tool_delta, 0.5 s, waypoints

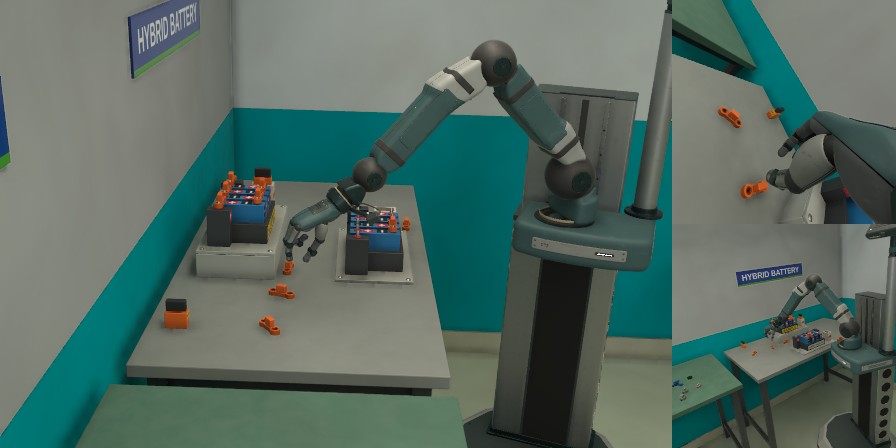R -64 685 1638, -27 96 8, -88 -22 -41, 13, tips 15 27 124, 16 66 126, 6 44 74. Base. Camera 798, 1 35 94, 100 -3 0

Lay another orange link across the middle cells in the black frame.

R606590552485500483501t500500500i500499500m500500500
